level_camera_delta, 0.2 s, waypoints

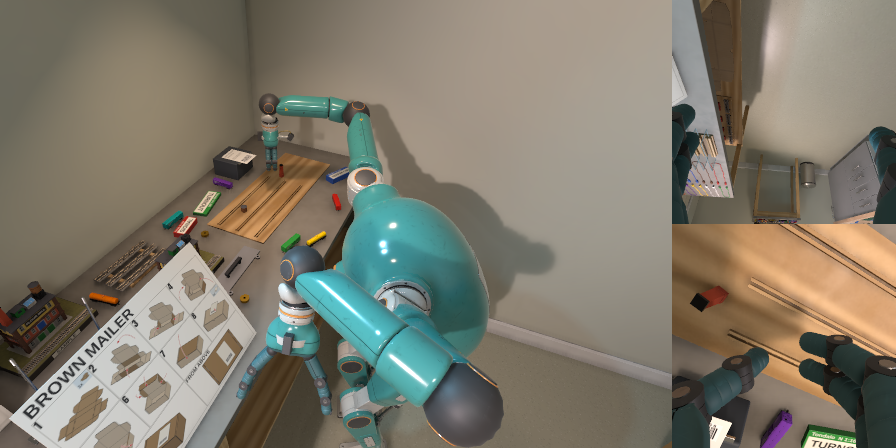R -196 759 1277, -1 100 -1, 15 0 -99, 22, tips 0 -20 145, 12 20 146, -12 19 146. L -47 659 334, -9 88 -47, 98 -1 -20, 126, tips 0 75 145, 12 -74 147, -12 -74 147. Base. Camera 866, 4 63 78, 100 -6 0

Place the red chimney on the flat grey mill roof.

R520507547501516500500t500500500i500500500m500500500 L500500500 B500500500
